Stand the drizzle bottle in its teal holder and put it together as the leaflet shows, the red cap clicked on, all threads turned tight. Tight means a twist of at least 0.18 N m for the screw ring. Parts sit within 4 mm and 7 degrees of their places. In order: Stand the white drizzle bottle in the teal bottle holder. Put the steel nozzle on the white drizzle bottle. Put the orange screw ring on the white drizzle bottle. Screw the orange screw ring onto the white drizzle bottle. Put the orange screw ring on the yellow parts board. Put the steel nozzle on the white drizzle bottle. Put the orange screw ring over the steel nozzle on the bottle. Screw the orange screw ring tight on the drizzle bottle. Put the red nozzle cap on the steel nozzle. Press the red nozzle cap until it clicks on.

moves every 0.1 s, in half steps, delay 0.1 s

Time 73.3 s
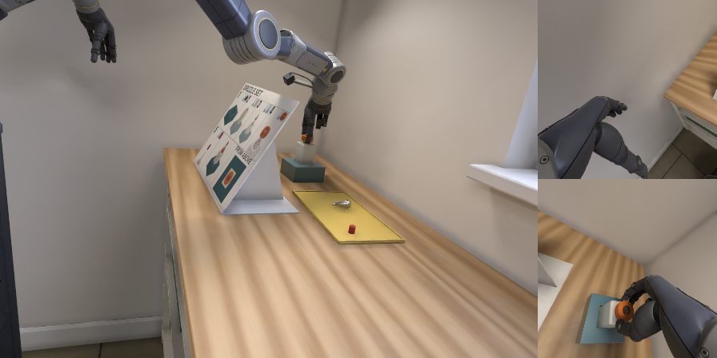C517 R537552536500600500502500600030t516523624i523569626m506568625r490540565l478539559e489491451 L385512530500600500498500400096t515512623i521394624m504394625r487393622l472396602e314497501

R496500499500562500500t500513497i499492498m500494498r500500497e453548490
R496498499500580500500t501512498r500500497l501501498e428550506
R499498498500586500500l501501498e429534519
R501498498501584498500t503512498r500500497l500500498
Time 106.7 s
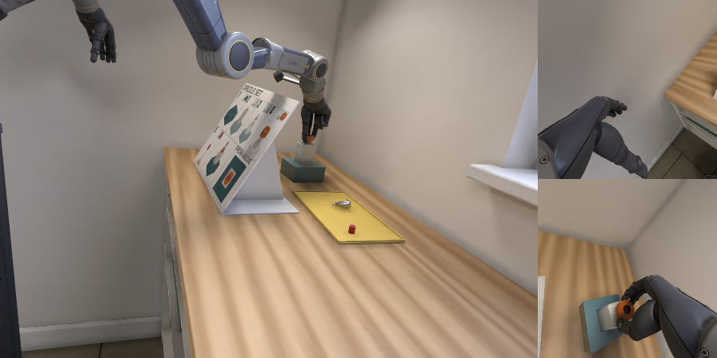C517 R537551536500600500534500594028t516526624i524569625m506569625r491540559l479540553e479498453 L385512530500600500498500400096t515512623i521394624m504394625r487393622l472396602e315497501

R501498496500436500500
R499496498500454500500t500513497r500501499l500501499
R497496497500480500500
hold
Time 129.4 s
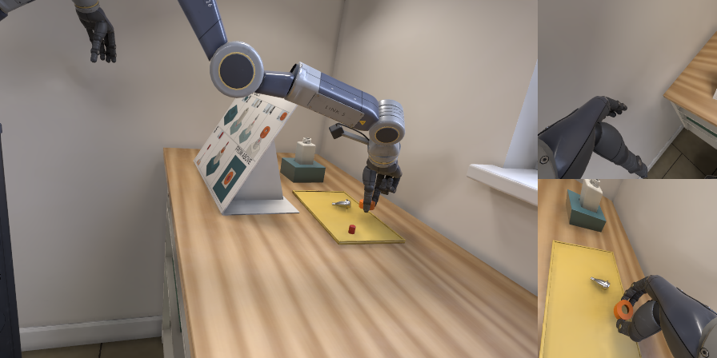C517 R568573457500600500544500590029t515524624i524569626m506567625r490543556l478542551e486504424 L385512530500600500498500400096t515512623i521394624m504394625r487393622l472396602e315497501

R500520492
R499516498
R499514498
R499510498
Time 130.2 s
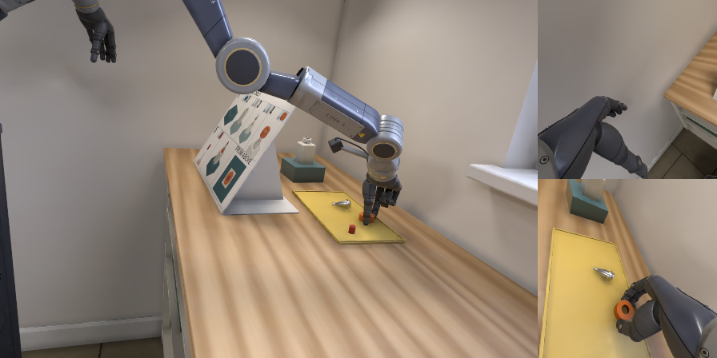C517 R569580455500600500544500590029t514524624i524568626m506567625r490543556l478542551e489502423 L385512530500600500498500400096t515512623i521394624m504394625r487393622l472396602e315497501

Rt502512498i499492498m500497500
Rt502513497i499491497
Rt502510498i499493498
Rt500503500i500498500m500499500
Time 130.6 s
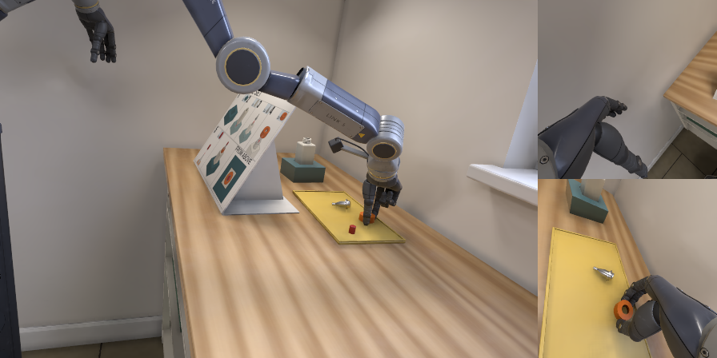C517 R569580455500600500544500590028t515524624i524568625m506567625r490543556l478542551e489502423 L385512530500600500498500400096t515512623i521394624m504394625r487393622l472396602e315497501

R496500499t500499500i500501500m500501500
Rt500498500i500502500m500503500
Rt500497500i500503500m500504500
Rt500496500i500504500m500505500
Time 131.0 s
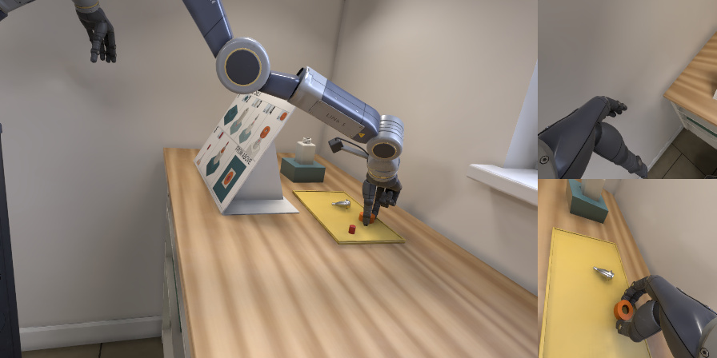C517 R569580455500600500544500590032t515522624i524570626m506569625r490543556l478542551e489502423 L385512530500600500498500400096t515512623i521394624m504394625r487393622l472396602e315497501

Rt500495500i499506500m500505500r500498504l500498504
Rt500495500i499506500r500499503l500499503
Rt501496500r500498506l501498505
Rr500499504l501500503
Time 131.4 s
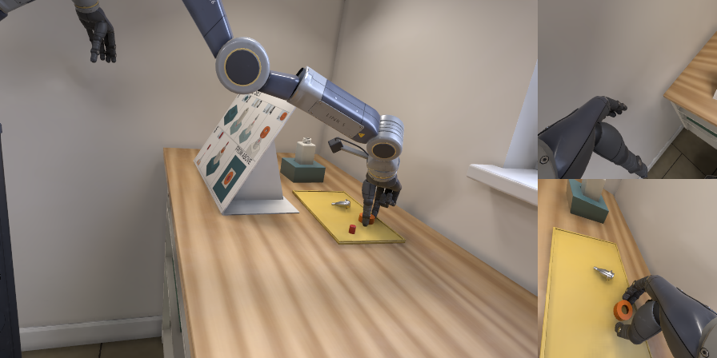C517 R569580455500600500544500590042t514517624i523576625m506574625r490542559l478540554e489502423 L385512530500600500498500400096t515512623i521394624m504394625r487393622l472396602e315497501

Rt501495500i500506500m500505500r500500504l500500503
R498492499t500496500i500508500m501507500r500500502l500500502
R498480499m501508500r500500502
R498462499t499500500i501501500m500503500r500500502l500500501
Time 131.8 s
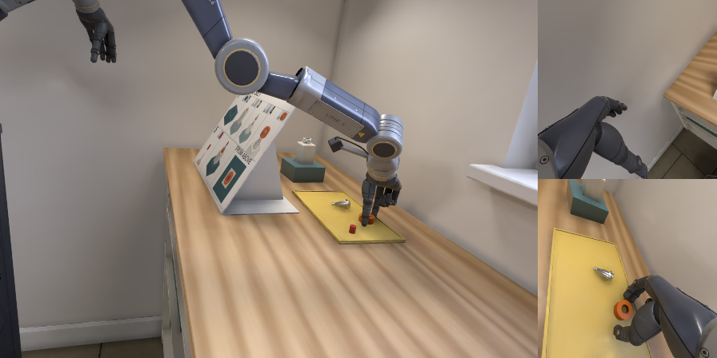C517 R569579455500600500544500590053t515513624i523582625m507580625r490541564l478540558e488503423 L385512530500600500498500400096t515512623i521394624m504394625r487393622l472396602e315497501

R499454498t500501500i501497500m500499500r500500502l501500501
R498470499i500497500r500499501
R498488499m500499500r500499501
Rl500499501
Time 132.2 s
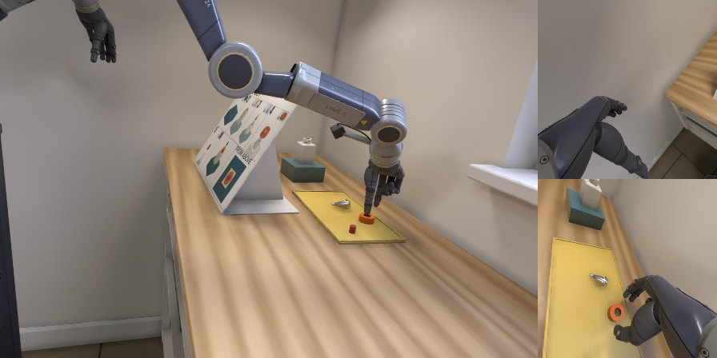C517 R569572455500600500544500590052t515514624i524581625m507581625r490540566l479540559e486505423 L385512530500600500498500400096t515512623i521394624m504394625r487393622l472396602e315497501

hold
hold
hold
Rt500499500i500501500m500499500
Rt500494501i499507501m499490497
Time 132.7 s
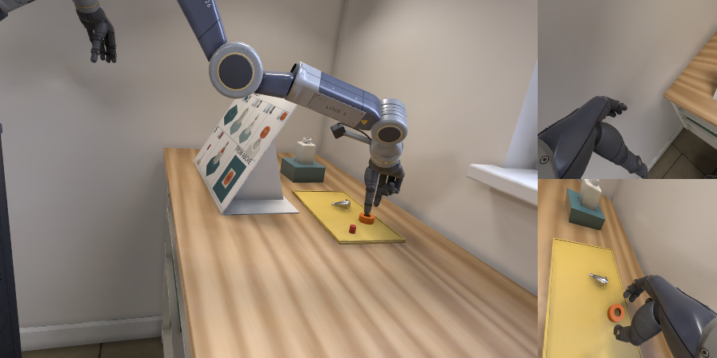C517 R569572455500600500544500590052t515513624i523581625m507580625r490540566l479539560e486505423 L385512530500600500498500400096t515512623i521394624m504394625r487393622l472396602e315497501

Rt500485501i495516501m498471479
Rt500480499i494518499m499466460
Rt500481498i494516497m501479461
Rm501492476
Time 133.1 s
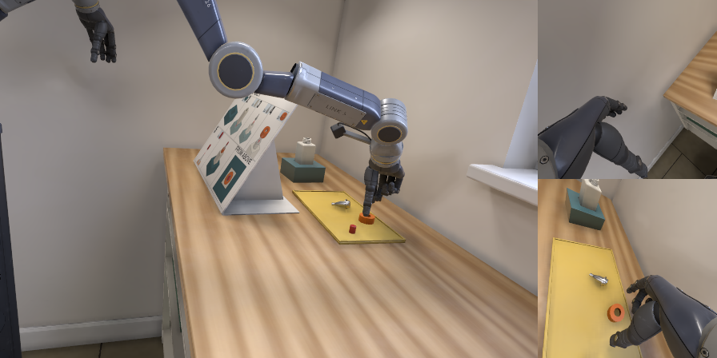C517 R569572455500600500544500590062t515496625i518599626m505546593r490540566l479539560e486505423 L385512530500600500498500400096t515512623i521394624m504394625r487393622l472396602e315497501

Ri498504499m501499489
Rm500499494
Rm500500496
R492498508t500513501i499493501
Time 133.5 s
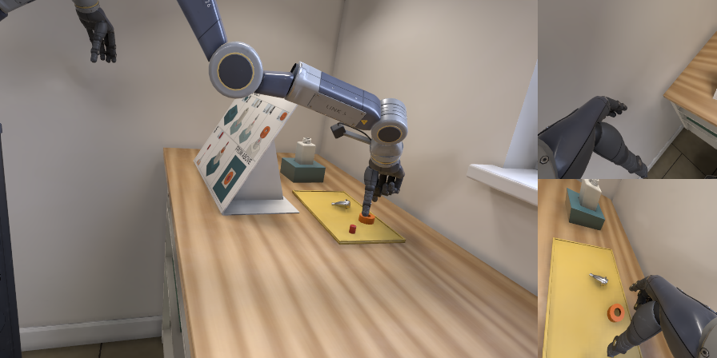C517 R569572455500600500544500590071t515487623i516605624m506543575r490540566l479539560e486505423 L385512530500600500498500400096t515512623i521394624m504394625r487393622l472396602e315497501

R483494525t500517501i499488501
R473492540t500514501i500488501
R466490551t500513500i500493499
R465488553500498500500t500513500i500492499
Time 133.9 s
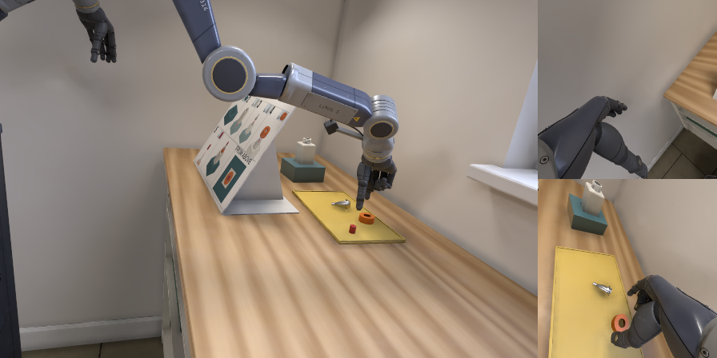C517 R565571462500600500544500590048t515504624i515591626m506543574r490540566l479539560e483506424 L385512530500600500498500400096t515512623i521394624m504394625r487393622l472396602e315497501

R466490549t500512500i500491500
R471492540t500511500i500489500
R480494530t500508500i500488500
R487498519t500501500i500490500
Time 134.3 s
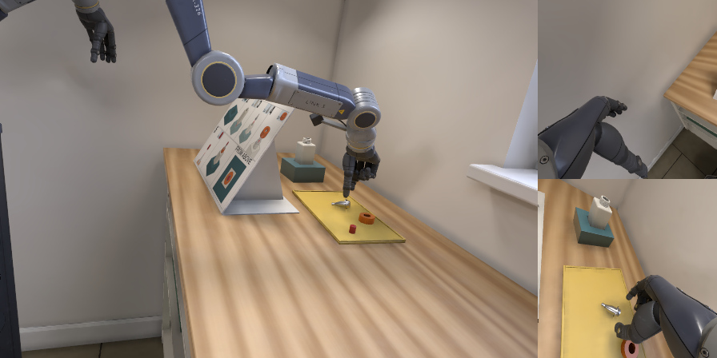C517 R558569472500600500543500590027t515519624i515579626m506543574r490540566l479539560e477509427 L385512530500600500498500400096t515512623i521394624m504394625r487393622l472396602e315497501

R494502509t500501500
R498504501
Rt501507499i501493499m500500499r500500498l500501499
R499498498t500501500i500497500m500500501r500501500l501500500
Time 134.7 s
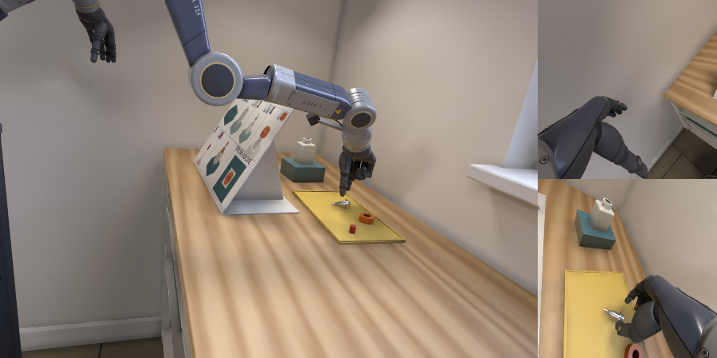C517 R557570474500600500543500590021t515521624i515571626m506543574r490540566l479539560e476510427 L385512530500600500498500400096t515512623i521394624m504394625r487393622l472396602e315497501

Rt500501500i500501500m500500501
Rt499499500r500500501l500500501
R499506498t500501500i500497500
R497520497500502500500t500506499i500491498m500500498r500500498l500500499
R497528497500504500500t500502500i500498500m500500499r500500499l501500500
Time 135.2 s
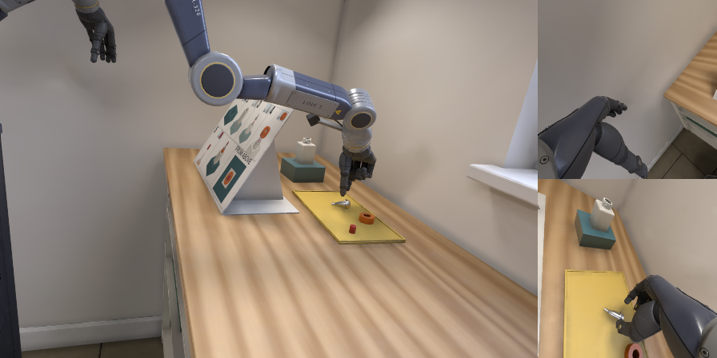C517 R557570474500600500543500590018t515523624i515570626m506543575r490540566l479539560e476510427 L385512530500600500498500400096t515512623i521394624m504394625r487393622l472396602e315497501

R496534499t500506499i500496499m500500499r500500499l500500499
R499532498t500499501i500503501m500500501r500500501l500500501
R499524498
R499514498
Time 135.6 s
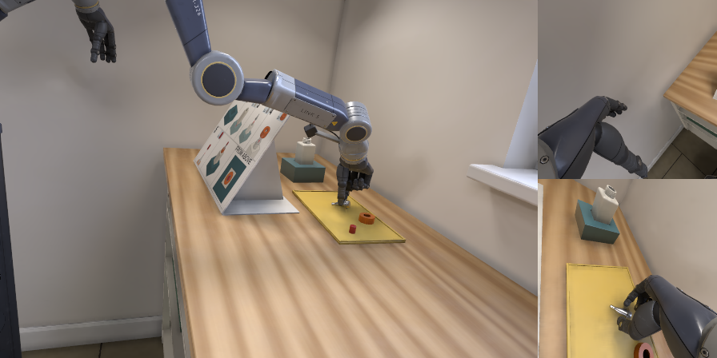C517 R557578474499600500545501589011t515528624i516565625m506543573r490540565l479539559e477509428 L385512530500600500498500400096t515512623i521394624m504394625r487393622l472396602e315497501

Rt500499500i499501500
hold
Rt500506500i500496500
Ri500495500
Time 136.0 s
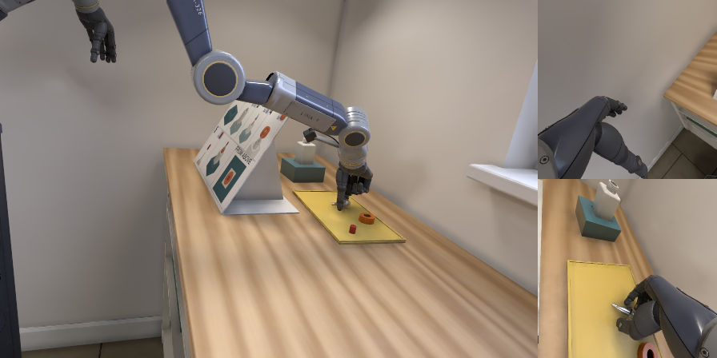C517 R557579474500600500545500589014t515526625i515567626m506543574r490540566l479539560e477509428 L385512530500600500498500400096t515512623i521394624m504394625r487393622l472396602e315497501

Rt500506500i500494500
R498500499t500505500i500494500
Rt500505500i501494500
Rt500501500
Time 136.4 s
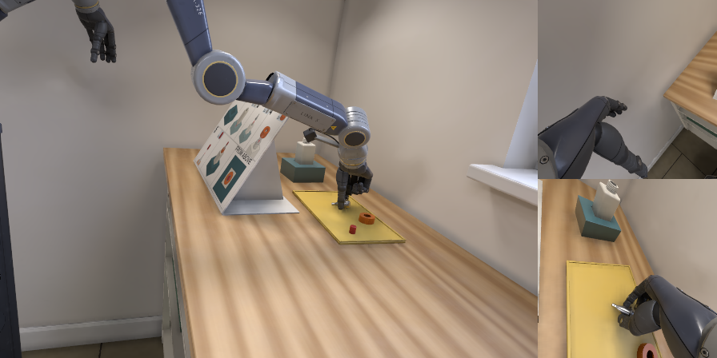C517 R557579474500600500545500589004t515533625i515562626m506543574r490540566l479539560e477509428 L385512530500600500498500400096t515512623i521394624m504394625r487393622l472396602e315497501

Rt500505498i501494498r500500499l500500499
Rt501510496i502490496m500500497r500500497l500500497
Rt501515495i502487495l501500497
Rm500500497r500500497l501501497
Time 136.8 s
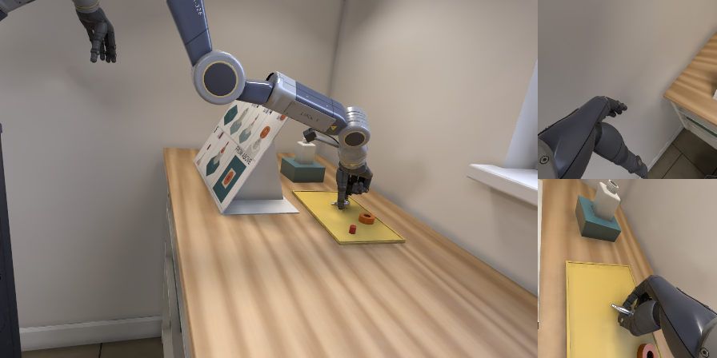C517 R557580474500600500545500589003t515534624i516560625m506543572r490540564l478539558e477509428 L385512530500600500498500400096t515512623i521394624m504394625r487393622l472396602e315497501

Rm500500497r500500497l501501497
Rt502513496m500500497r500500497
Rm500500497r500500497l500500498
R499498498
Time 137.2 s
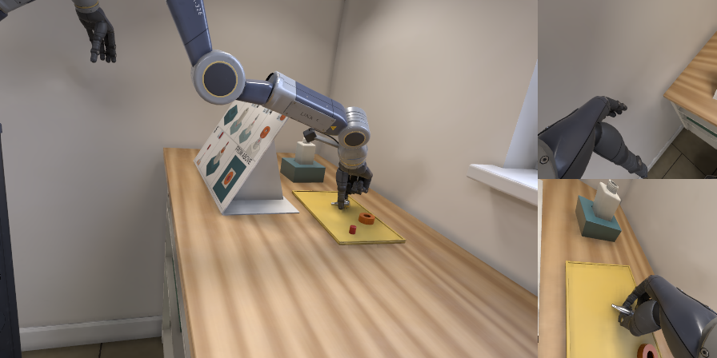C517 R557580474500600500545500589002t515534624i516559625m506544569r490540561l479540555e477509428 L385512530500600500498500400096t515512623i521394624m504394625r487393622l472396602e315497501

R499488498m500500497r500501497l500500498
R498478499
R500472500m500500497l500501498
R501472498501502498500m500500497r499501498
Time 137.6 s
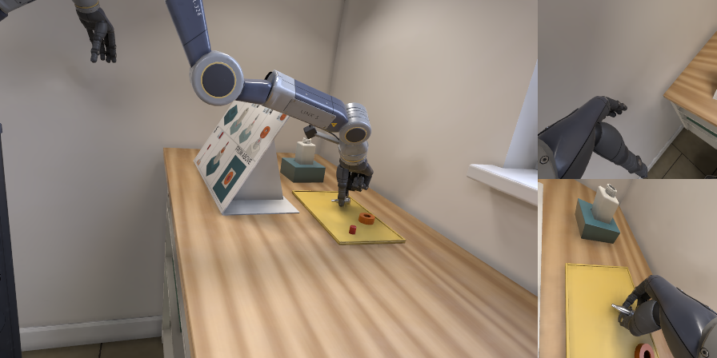C517 R557577474500600500545500589003t515534624i516559625m506544566r490541558l479540553e476509428 L385512530500600500498500400096t515512623i521394624m504394625r487393622l472396602e315497501

R500478492500508500500
R500486485502516501500m500501499r499501499l500501499
R500492475502520501500
R501496463500520500500e482508483
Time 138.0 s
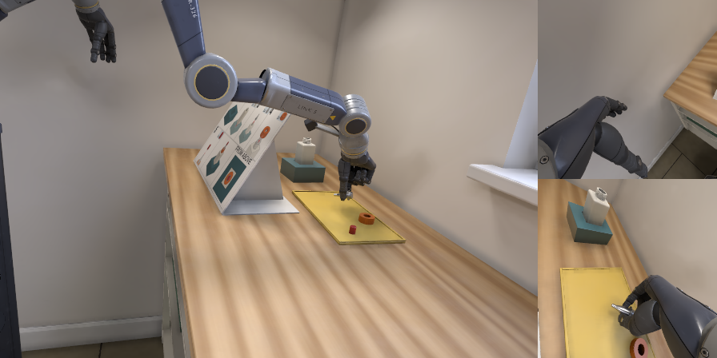C517 R557573472500600501552500585003t515534624i516559625m506544563r490542556l478541551e474511427 L385512530500600500498500400096t515512623i521394624m504394625r487393622l472396602e315497501

R502498453500518500500
R504498443500518500500
R505498435500518500500
R504498429498520499500
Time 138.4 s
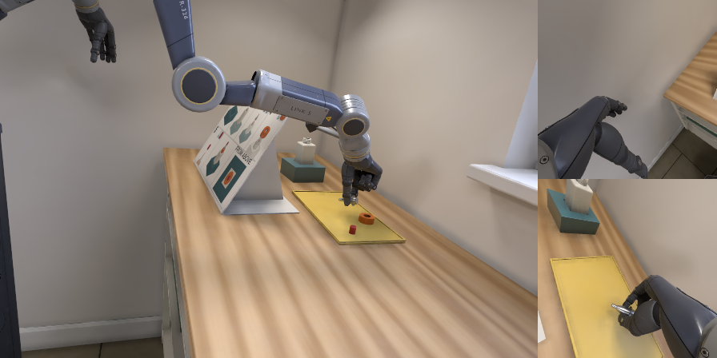C517 R559572461500600501564500577003t515534624i516559625m506545563r490542556l478542551e470513423 L385512530500600500498500400096t515512623i521394624m504394625r487393622l472396602e315497501

R505500425498520499500
R506500423500518500500
R507498419500518500500
R507498417500518500500
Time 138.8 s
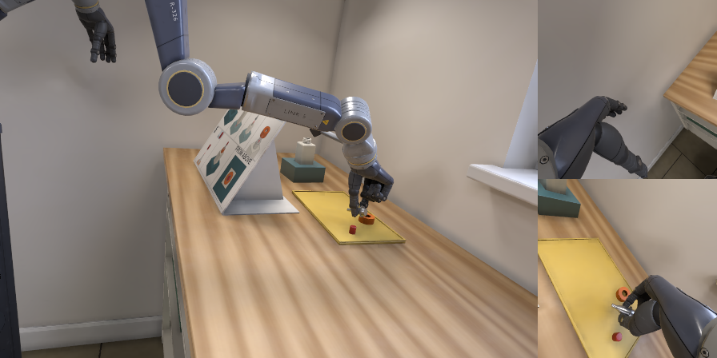C517 R560573444500600500575500566003t515534624i516559625m506545563r490542556l478542551e466514421 L385512530500600500498500400096t515512623i521394624m504394625r487393622l472396602e315497501

R507500419500520500500
R504500420500520500500
R506498423500518500500
R506498429500518500500
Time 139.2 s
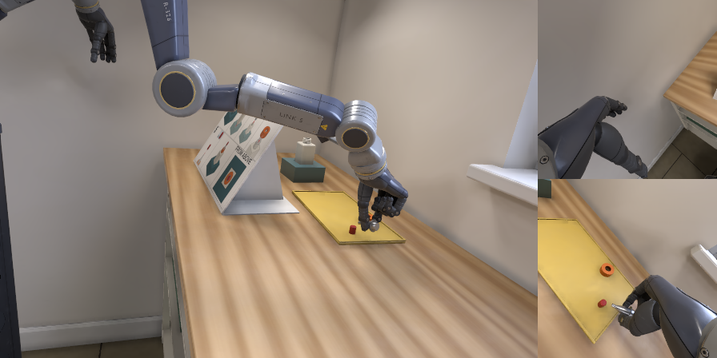C517 R561573426500600501584500554003t515534624i516559625m506545563r490542556l478542551e465514418 L385512530500600500498500400096t515512623i521394624m504394625r487393622l472396602e315497501

R505498435498520499500t503513496r500501500
R503500441498520499500
R503500449500518500500
R502498459500518500500
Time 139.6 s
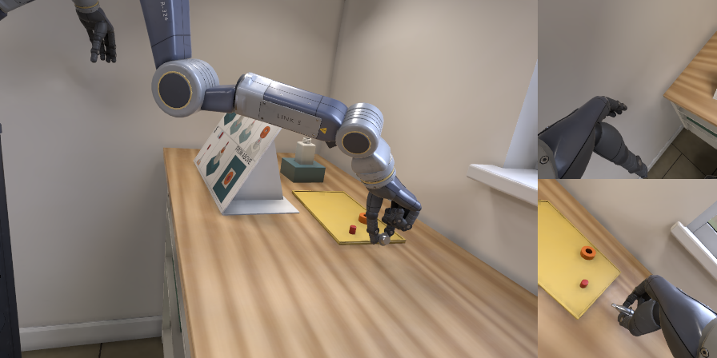C517 R563573412500600500591500542003t516534624i516559625m506545563r490543556l478542551e466514417 L385512530500600500498500400096t515512623i521394624m504394625r487393622l472396602e315497501

R501498471498520499500
R499502481498518499500
R498522491500510500500
R499540498
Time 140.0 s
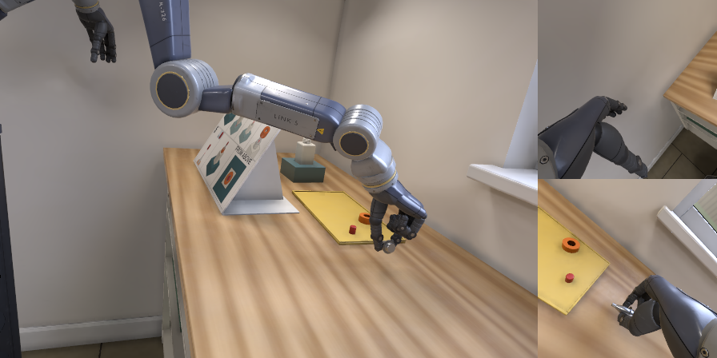C517 R563574406500600500596500529003t516534624i516559625m506545563r490543556l478542551e465514417 L385512530500600500498500400096t515512623i521394624m504394625r487393622l472396602e315497501

R500534500
R500520500
R498512499
R496508499t501510497i501491497
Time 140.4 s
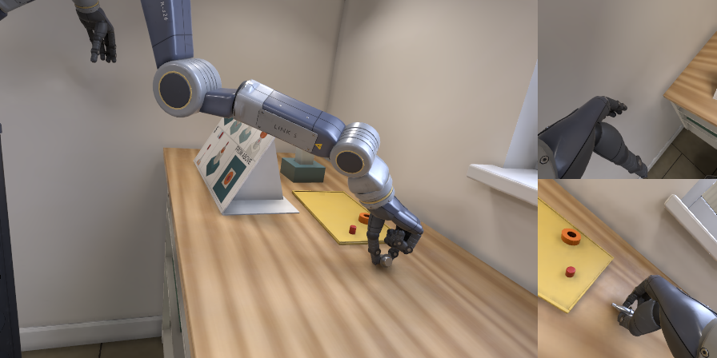C517 R563581407500600500596500529003t516534624i516559625m506545563r490543556l478542551e466514416 L385512530500600500498500400096t515512623i521394624m504394625r487393622l472396602e315497501

Rt500503499i500497499
Rt500499500i500501500
Rt500498500i500502500
Rt500497500i500503500
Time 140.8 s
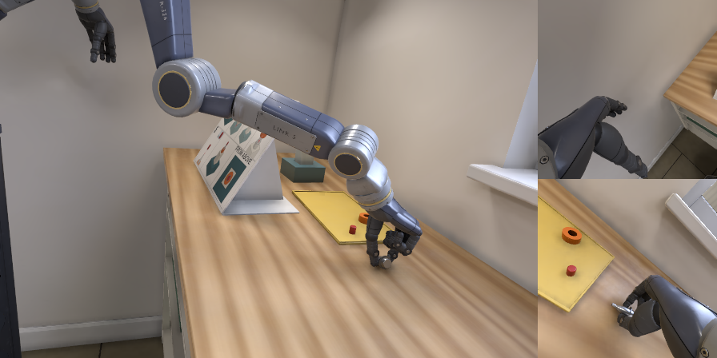C517 R563581407500600500596500529005t516532624i516560625m507545563r490543556l478542551e467514416 L385512530500600500498500400096t515512623i521394624m504394625r487393622l472396602e315497501

Rt500496500i499505500
Rt499493500i499508500m500500502r500498503l500498504
Rt499493500i499508500m500499507r500498506l500499503
Rt499494500i499507500m500499505r500498506l501498505
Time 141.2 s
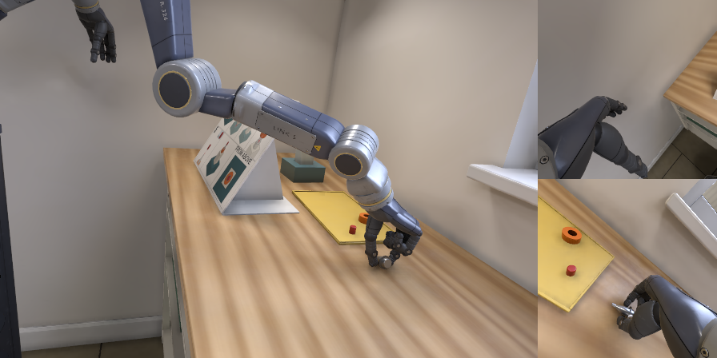C517 R563581407500600500596500529012t516528624i515566625m507544565r490541558l478540553e467514416 L385512530500600500498500400096t515512623i521394624m504394625r487393622l472396602e315497501

Rr500500502l501500503
Rt499500500i500502500m500500506r500500505l501499505
Rt500507499i501496499m500500505r500500503l500500503
Rt501512498i502490499m500501500r500500499l500500499
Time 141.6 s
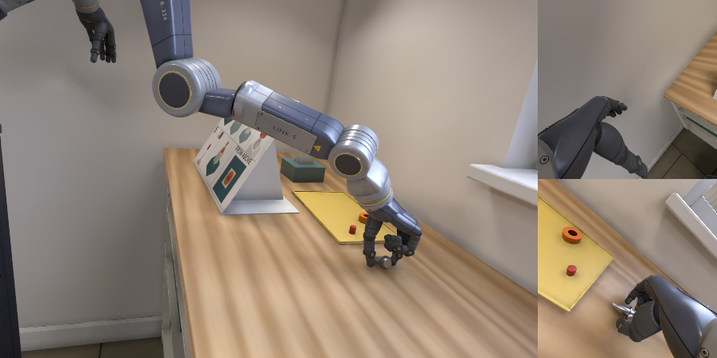C517 R563581407500600500596500529017t515525624i515570625m507543572r490540564l479539558e466514416 L385512530500600500498500400096t515512623i521394624m504394625r487393622l472396602e315497501

Rt501514497i501488498m500500497l501500497
R501500498m500500497r500500497l501501497
Rt500491502i499506502m500500502r500500502l500500502
Rt499488502i499508502r500500502l500499504
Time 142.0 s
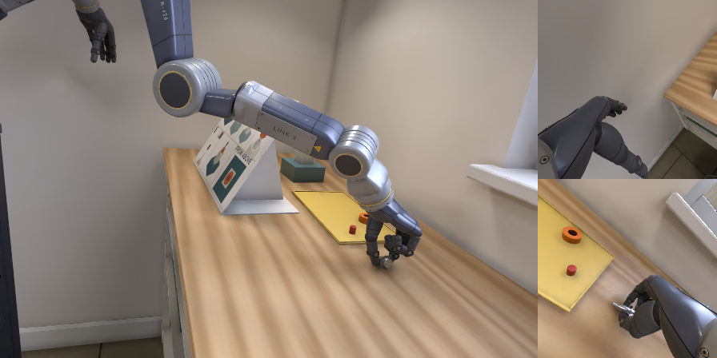C517 R563581407500600500596500529003t515534623i516562624m507544570r490541562l479540556e467514416 L385512530500600500498500400096t515512623i521394624m504394625r487393622l472396602e315497501

Rt499488502i499509502r500500502l500499503
Rt500497500i499507501m499500502r500500502
Rt500501500i499506501
R498502499498500499500
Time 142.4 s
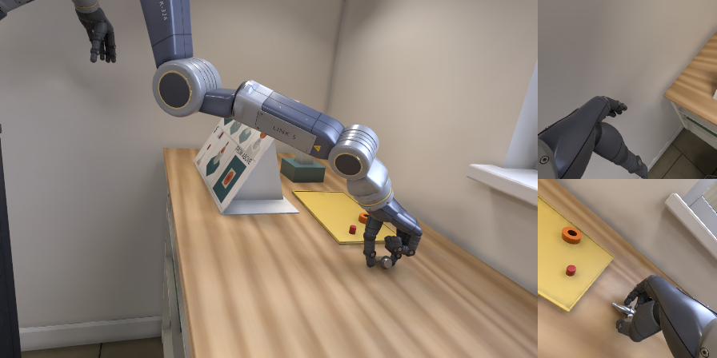C517 R563581407500600500596500529017t515524624i515568625m506544574r490540565l478539559e467514416 L385512530500600500498500400096t515512623i521394624m504394625r487393622l472396602e315497501

R498500501486500496500
R497498505473502493500t500501500
R498498508467502491500i499503500
R498500506468500489500i499501500
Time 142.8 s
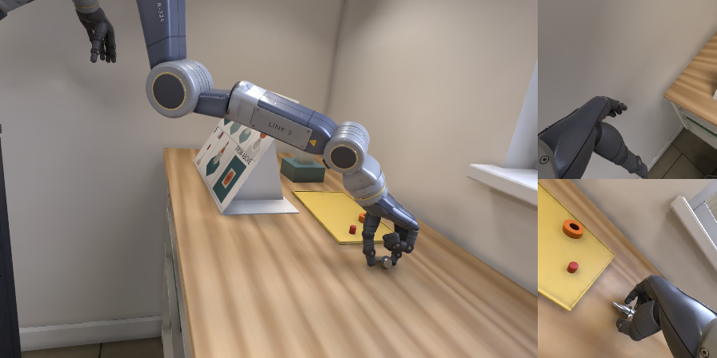C517 R563581407503599486596500528017t515525624i515571626m506544574r490540566l479539559e463515418 L385512530500600500498500400096t515512623i521394624m504394625r487393622l472396602e315497501

R497500505468500489500i500499500
R497498505468500489500i500497500
R497500505468500489500
R498500506467500491500i500497499
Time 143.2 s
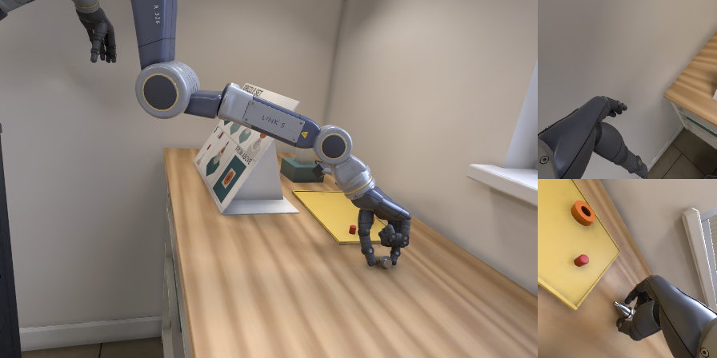C517 R563581407511592462596500528016t515526624i515570626m506544574r490540566l479539559e458516420 L385512530500600500498500400096t515512623i521394624m504394625r487393622l472396602e315497501

R497502505467500491500
R497502503468502489500
R497504503468502489500
R499504504467500491500
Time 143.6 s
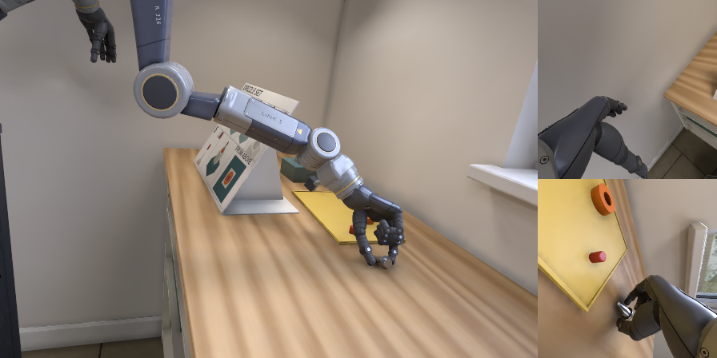C517 R563581408516579441596500527015t515526624i515568625m506544574r490540566l479539559e456517421 L385512530500600500498500400096t515512623i521394624m504394625r487393622l472396602e315497501

R499504504467500491500
R498504501470500490500
R500502500481500493500
hold
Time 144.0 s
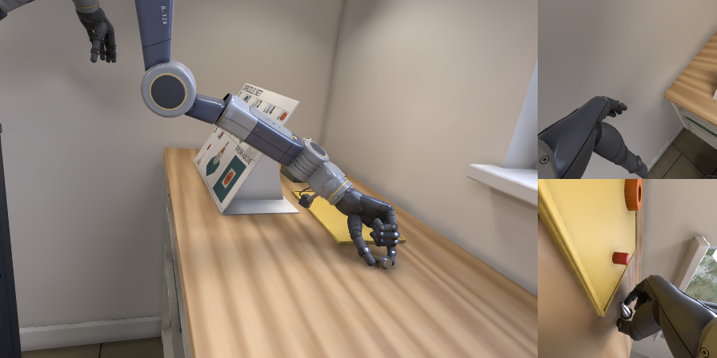C517 R563582408521562425596500527015t515526624i515568625m506544574r490540566l479539559e457516423 L385512530500600500498500400096t515512623i521394624m504394625r487393622l472396602e315497501

hold
Rt500504500i500497500
Ri500496500
Rt500504500i500496500
